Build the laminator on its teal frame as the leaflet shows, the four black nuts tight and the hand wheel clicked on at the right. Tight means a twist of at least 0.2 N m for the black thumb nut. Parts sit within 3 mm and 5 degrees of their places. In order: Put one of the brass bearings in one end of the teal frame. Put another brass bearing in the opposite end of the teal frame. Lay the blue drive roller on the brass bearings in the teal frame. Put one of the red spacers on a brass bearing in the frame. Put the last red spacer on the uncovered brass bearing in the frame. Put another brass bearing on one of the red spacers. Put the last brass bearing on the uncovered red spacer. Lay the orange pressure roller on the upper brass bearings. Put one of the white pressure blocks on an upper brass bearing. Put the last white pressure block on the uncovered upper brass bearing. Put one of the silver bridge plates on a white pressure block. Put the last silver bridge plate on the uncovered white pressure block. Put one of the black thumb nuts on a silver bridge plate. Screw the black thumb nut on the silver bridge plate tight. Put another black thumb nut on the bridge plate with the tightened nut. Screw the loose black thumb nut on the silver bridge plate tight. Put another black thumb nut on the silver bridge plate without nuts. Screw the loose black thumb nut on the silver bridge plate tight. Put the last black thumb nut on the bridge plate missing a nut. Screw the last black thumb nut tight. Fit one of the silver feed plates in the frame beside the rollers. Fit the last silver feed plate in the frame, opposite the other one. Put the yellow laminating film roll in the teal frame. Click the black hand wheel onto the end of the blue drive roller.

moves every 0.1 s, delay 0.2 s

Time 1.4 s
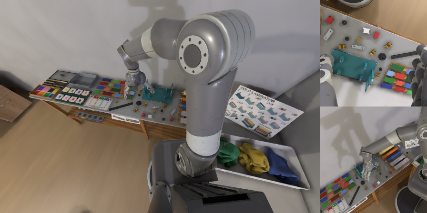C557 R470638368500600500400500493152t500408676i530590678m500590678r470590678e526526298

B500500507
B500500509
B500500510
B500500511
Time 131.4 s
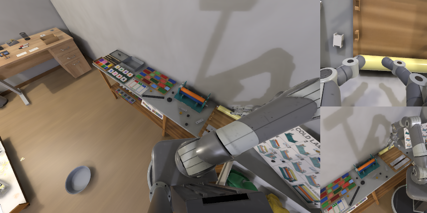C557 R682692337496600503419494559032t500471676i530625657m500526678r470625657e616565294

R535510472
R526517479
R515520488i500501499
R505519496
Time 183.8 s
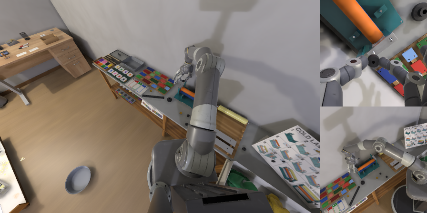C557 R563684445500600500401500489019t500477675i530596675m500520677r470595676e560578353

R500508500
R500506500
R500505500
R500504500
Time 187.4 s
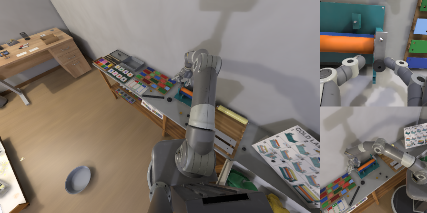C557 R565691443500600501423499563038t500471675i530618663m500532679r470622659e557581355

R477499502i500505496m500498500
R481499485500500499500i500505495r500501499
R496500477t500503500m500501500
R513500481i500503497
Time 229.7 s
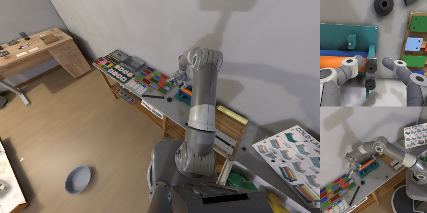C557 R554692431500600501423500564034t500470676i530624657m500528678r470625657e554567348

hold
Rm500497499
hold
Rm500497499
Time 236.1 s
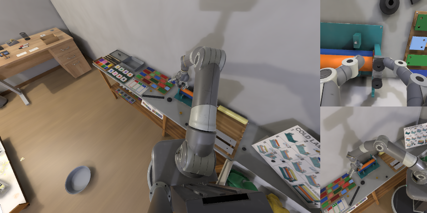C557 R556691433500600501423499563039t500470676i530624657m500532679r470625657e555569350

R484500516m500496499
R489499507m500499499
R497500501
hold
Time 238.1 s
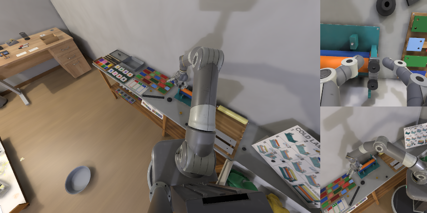C557 R555691431500600501423500564036t500469676i530624657m500529678r470625657e554567349

R494501522m500494499
R480500511
R478500492m500499500
R488499485
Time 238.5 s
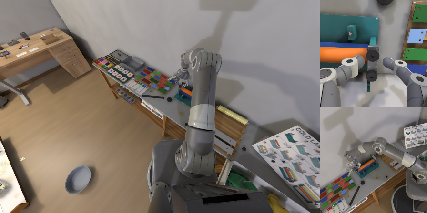C557 R554692438500600500423500564036t500469676i530624657m500528678r470625657e552574352

R503499491t500505499
R512500499500494501500t500505499
R510501501501483504500t500502500
R504500500503475506500
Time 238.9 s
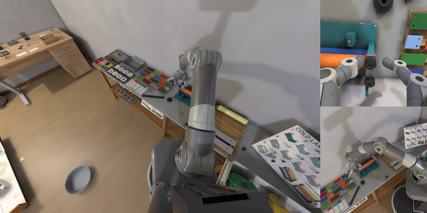C557 R554691435500600500420500561034t500470676i530624657m500527678r470625657e554570350

R501499499503473506500
R501500500503480505500
R501501500501491503500
R500500500500498501500
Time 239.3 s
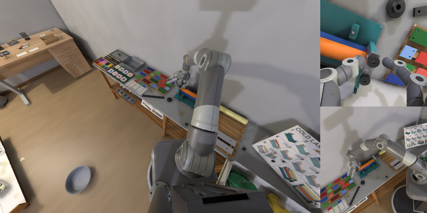C557 R554692435491600503405491528033t500471676i530624657m500527678r470625657e562571348

hold
hold
Rt500508500m500491500
Rt500503499m500495498r500499501
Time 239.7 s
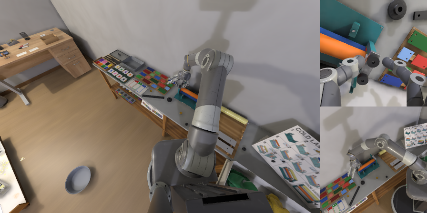C557 R554692435490599503404490527033t500471676i530624657m500527678r470625657e563571348

Rt500512496i500495504m500482493r500495504
Rt500505500i500501500m500499500r500500499
Rt500502500i500501500m500497500r500501499
Rt500512496i500497503m500481493r500498502
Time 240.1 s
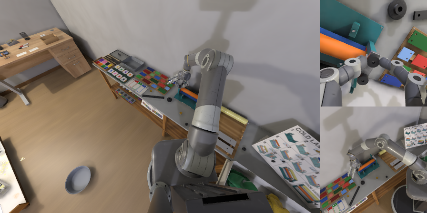C557 R554692435490599503404490527021t500477675i530622659m500521677r470621659e563571348

Rt500521490i500493506m500466483r500494505
Ri500490508r500492506
R500500499500504500500t500523490i500492506m500465482r500492506
R500499499500511500500t500524489i500495504m500463480r500492506
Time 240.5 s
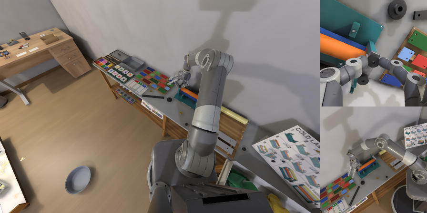C557 R554692435490599503404490527018t500478674i530615665m500520677r470618662e563571348

R500499499500516500500i500498501r500492505
R500499499500517500500r500492505
R500499499500517500500i500499501r500492505
R500499499500517500500i500495503r500492505
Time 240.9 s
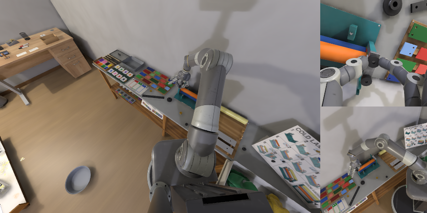C557 R554692435491599505412490546017t500479674i530608670m500519676r470608669e561569348

R500499500500518500500i500495503r500492504
R500499500500518500500i500498501r500492504
R500499500500518500500t500523490i500498501r500494503
R500499500500517500500
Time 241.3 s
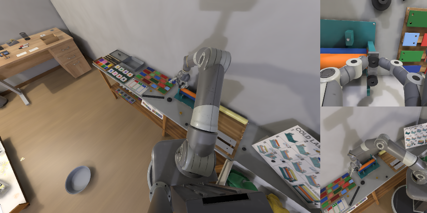C557 R554692435493599507428490568017t500479674i530604672m500519676r470598674e558568348

R500499499500517500500i500497501
R500499499500518500500
R500499499500518500500i500497502
R500499500500518500500i500495502
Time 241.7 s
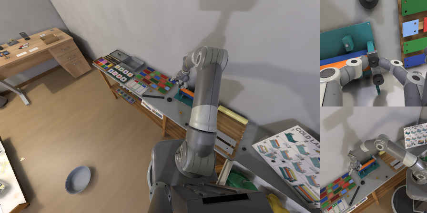C557 R554692434495599509448490585017t500479674i530601673m500519676r470595676e554566348

R500499500500518500500
R500499500500518500500i500498501
R499499500500517500500i500498501
R499499500500517500500
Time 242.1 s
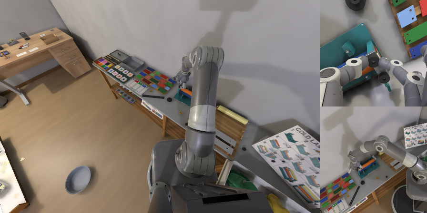C557 R554692434497600510473490596017t500479674i530597676m500519676r470595676e550565348

R499499500500518500500
R499499500500519500500e492498499
R500499500501516500500
R500500500500511500500
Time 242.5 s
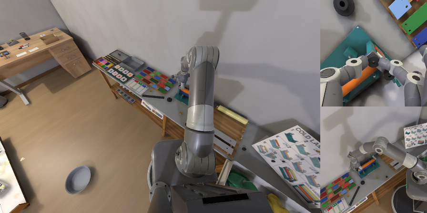C557 R554692434500600510499490600018t500479674i530595676m500519676r470595676e546565348

R500500500500508500500
R500500500500507500500
R500499500500507500500
R500500500500507500500
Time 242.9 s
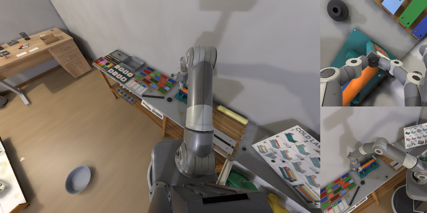C557 R554692434501599510512490599018t500478674i530595676m500519676r470595676e544565348

R500500500500507500500
R500499500500507500500
R500500500500507500500
R500500500500507500500
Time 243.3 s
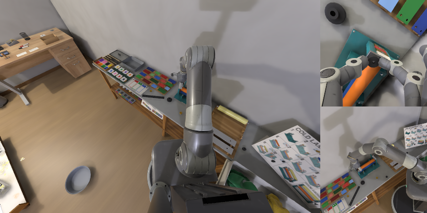C557 R554692434502600510520490598018t500478674i530595676m500519676r470595676e543565348

R499500500500508500500
R499500500501508500500
R500500500501506500500
hold
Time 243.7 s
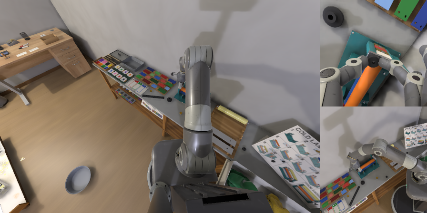C557 R554692434503599510529490595018t500478675i530595676m500520676r470595676e541565348

R500500500
R500500500500502500500
hold
Rt500512496m500480492
Rt500501500m500499500
Rt500499500m500501500
R500500500t500498500m500502500
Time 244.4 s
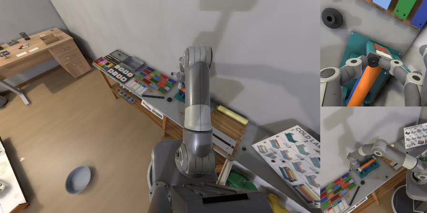C557 R554692435503599510530490595019t500478675i530595676m500520677r470595676e541565348

hold
Rt500499499
hold
Rm500500499
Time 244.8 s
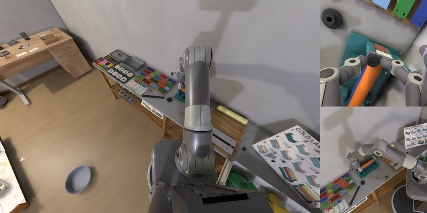C557 R554692434503599510531490594024t500475675i530595676m500523677r470595676e541565348

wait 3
R500493500t500496501i500505497m500504501r500505497
R500487499t500495501i500517491m500505501r500516491
R501482492t500495501i500522487m500505501r500517491
R502483483499501500500t500496501i500517489r500516490
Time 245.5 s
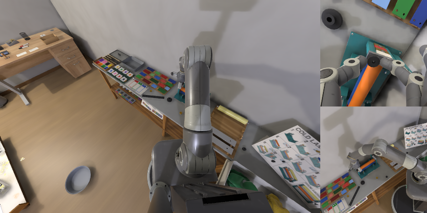C557 R554690434503599510532489594028t500473675i530598675m500525677r470597675e541563347

R503489469i500511491m500502501r500514490
R504499457498501501500i500508493r500511491
R506505452498502501500i500506495r500508494
R506508451498502501500i500504497
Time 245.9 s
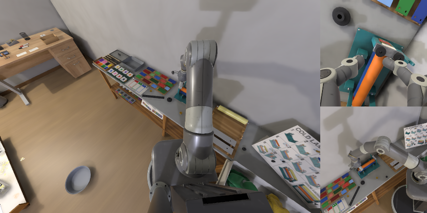C557 R555684424503600509532490594036t500469676i530619662m500529678r470619662e541553339

R506510450497502501500r500502498
R505510449
R506509450498502500500
R506509450497502500500
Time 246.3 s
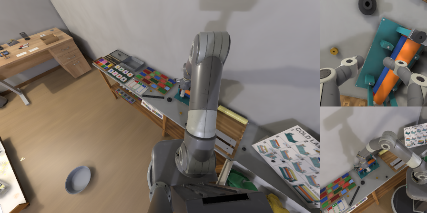C557 R557688402502600507535493593037t500469676i530625657m500529678r470624658e543545331

R506509450497502501500
R505509450498502501500
R506509450498502501500
R506510450
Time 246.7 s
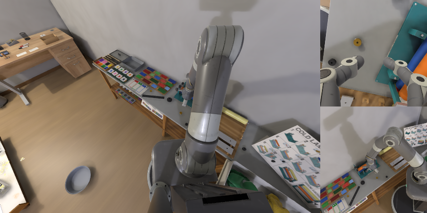C557 R560692380501600504538495592037t500469676i530624657m500529678r470624657e545539324

R506510451497501500500
R505510452497502500500
R504511459
R504513468498501501500
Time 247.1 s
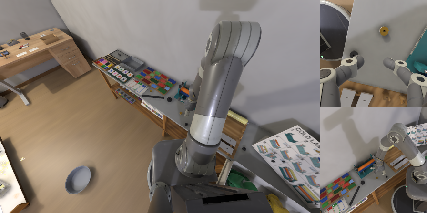C557 R562696357501600502540498592037t500469676i530624657m500529678r470624657e549536319

R503515482
R501514494
R499509498
hold
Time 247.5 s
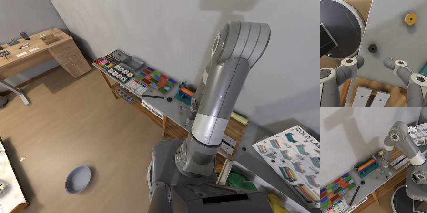C557 R563702346500600500541500591037t500469676i530624657m500529678r470624657e554538322

hold
hold
R500508500
R501517500
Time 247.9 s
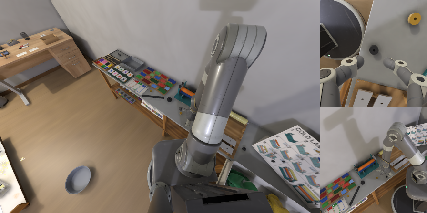C557 R563704345500600500541500591037t500469676i530624657m500529678r470624657e554539322

R501522501
R501523501
R500521500
R500517500
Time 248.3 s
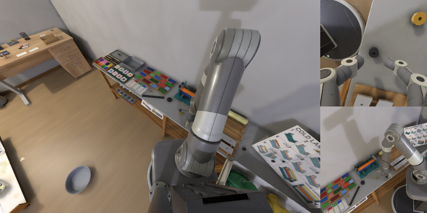C557 R563711346500600499541501591037t500469676i530624657m500529678r470624657e557546330

R500512500
R500507499
R500503500
hold
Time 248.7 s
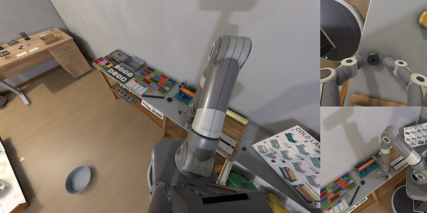C557 R563718346500600500541500591037t500469676i530624657m500529678r470624657e560551335

hold
hold
Rt500508500m500491500
Rt500501500m500497500
Rt500505499i500498501m500492498r500497503
